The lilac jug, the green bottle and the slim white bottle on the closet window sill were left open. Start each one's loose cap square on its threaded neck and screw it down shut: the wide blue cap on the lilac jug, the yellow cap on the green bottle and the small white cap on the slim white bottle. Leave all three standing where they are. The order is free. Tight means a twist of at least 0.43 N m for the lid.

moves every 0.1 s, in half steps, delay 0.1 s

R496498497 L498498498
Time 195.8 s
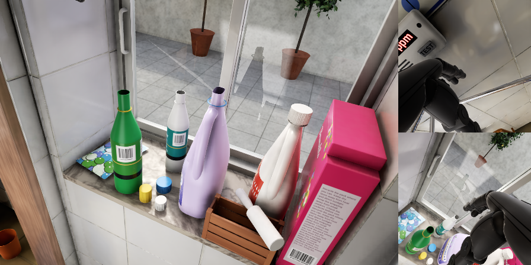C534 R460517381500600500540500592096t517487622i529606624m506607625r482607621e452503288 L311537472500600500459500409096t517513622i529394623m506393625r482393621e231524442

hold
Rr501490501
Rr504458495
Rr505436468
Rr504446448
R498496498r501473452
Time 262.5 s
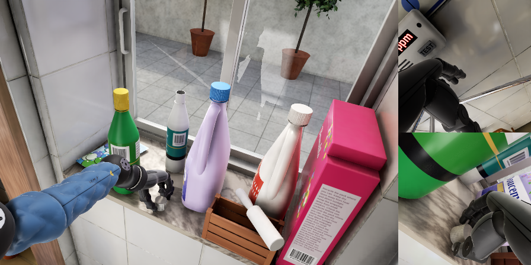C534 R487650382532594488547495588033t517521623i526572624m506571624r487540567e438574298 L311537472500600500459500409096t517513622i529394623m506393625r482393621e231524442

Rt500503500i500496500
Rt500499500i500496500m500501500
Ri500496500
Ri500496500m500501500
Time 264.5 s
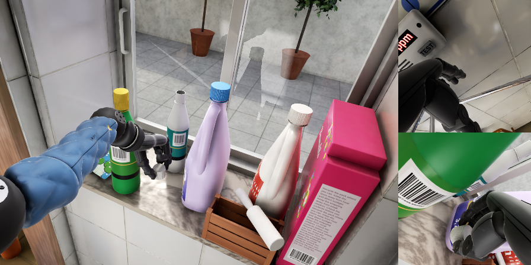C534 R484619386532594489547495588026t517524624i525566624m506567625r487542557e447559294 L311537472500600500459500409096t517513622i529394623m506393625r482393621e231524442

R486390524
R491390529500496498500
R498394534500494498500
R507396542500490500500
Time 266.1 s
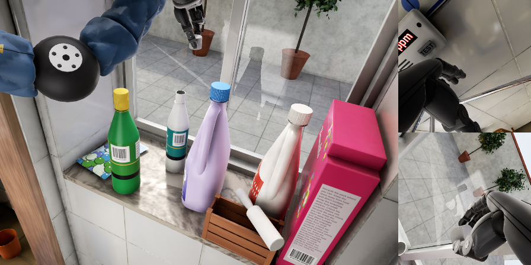C534 R501547433538592511497489599026t517524624i525566625m506567625r486543556e453539343 L311537472500600500459500409096t517513622i529394623m506393625r482393621e231524442

R484560475505464493500
R476578461505464495500
R471584458505464497500
R472578463505466497500
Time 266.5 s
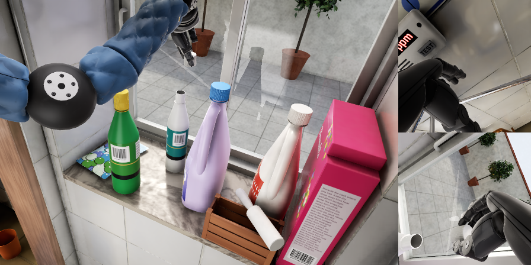C534 R497561429537590525469486594026t517524624i525566625m506567625r486543556e454546336 L311537472500600500459500409096t517513622i529394623m506393625r482393621e230524442

R480564474503476496500
R488546486500488498500
R493522493500494500500
hold
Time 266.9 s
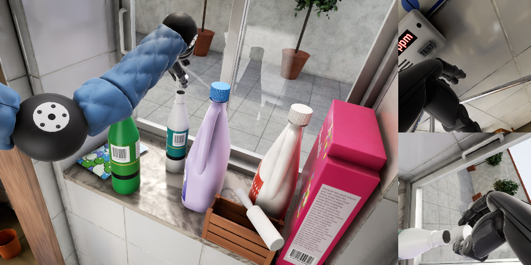C534 R494574424534588532455485588026t517524624i525566625m506567625r486543556e453554327 L311537472500600500459500409096t517513622i529394623m506393625r482393621e231524442

hold
hold
hold
R495506495
R493514493
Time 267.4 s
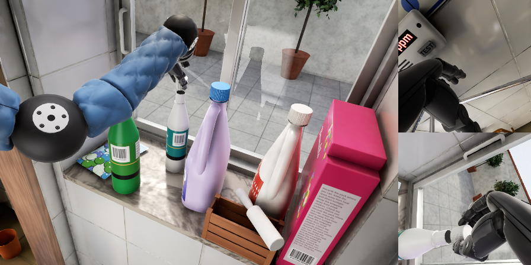C534 R494574424534589532454485588026t517524624i525566625m506567625r486543556e453554327 L311537472500600500459500409096t517513622i529394623m506393625r482393621e231524442

R495516493
R497512495
R496506499
R498500502
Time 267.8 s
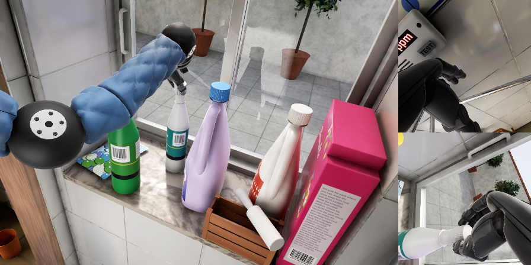C534 R493578423534589532454486588026t517524624i525566625m506567625r486543556e452555325 L311537472500600500459500409096t517513622i529394623m506393625r482393621e231524442

R500498502
R500498502
R500500502496500501500
R500502502489500504500
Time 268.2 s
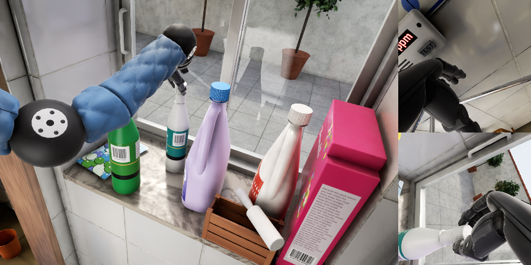C534 R493579424533589532454486588026t517524624i525566625m506567625r486543556e452556326 L311537472500600500459500409096t517513622i529394623m506393625r482393621e231524442

R499504504483500507500
R499504506480500509500
R500500502487500506500
hold
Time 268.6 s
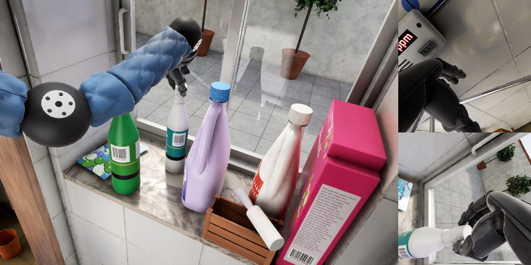C534 R494580425528594521455494589026t517524624i525566625m506567625r486543556e452552333 L311537472500600500459500409096t517513622i529394623m506393625r482393621e231524442

hold
hold
hold
hold
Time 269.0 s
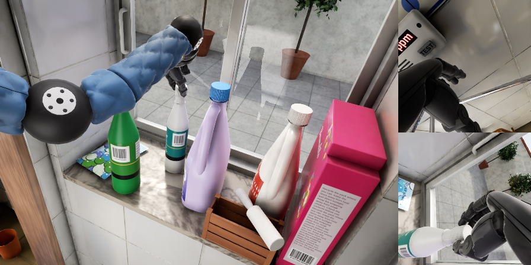C534 R494580425528594520455495589026t517524624i525566625m506567625r486543556e452552335 L311537472500600500459500409096t517513622i529394623m506393625r482393621e231524442

hold
R496504499
R496514499
R498518500
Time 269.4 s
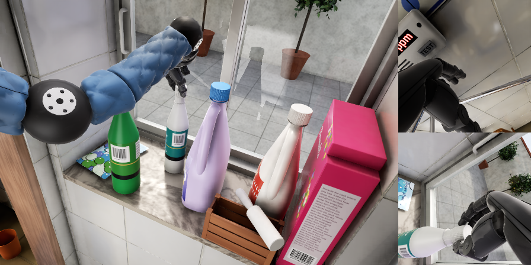C534 R494581425528594520455495589026t517524624i525566625m506567625r486543556e452552335 L311537472500600500459500409096t517513622i529394623m506393625r482393621e231524442

R498514498500504500500
R496508499500520500500
R496502501500540500500
R495500503500560500500e487530492
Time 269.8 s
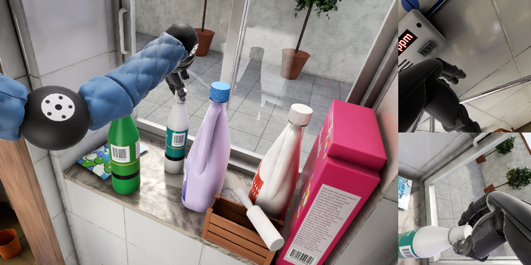C534 R494584425530594517464495593026t516524623i525565625m506568625r486543556e451554333 L311537472500600500459500409096t517513622i529394623m506393625r482393621e231524442

R497500506500576500500e476544510
R497498508500586500500
R499498508500592500500
R501498506500594498500
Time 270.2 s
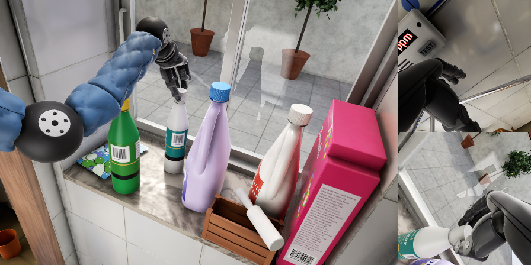C534 R494584426534594497521496598026t516524623i525565625m506568625r486543556e448560334 L311537472500600500459500409096t517513622i529394623m506393625r482393621e231524442

R503498507500594498500
R503498505500594498500
R503498505500592498500
R504498503498586498500
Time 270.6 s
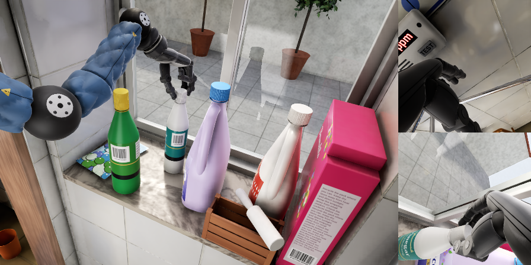C534 R494584427524594476579495561026t516524623i525565625m506568625r486543556e442562349 L311537472500600500459500409096t517513622i529394623m506393625r482393621e231524442

R506498501498580498500
R504498499500572498500
R502498498500558498500
R501498496500542498500t502509498i500496499m500495498
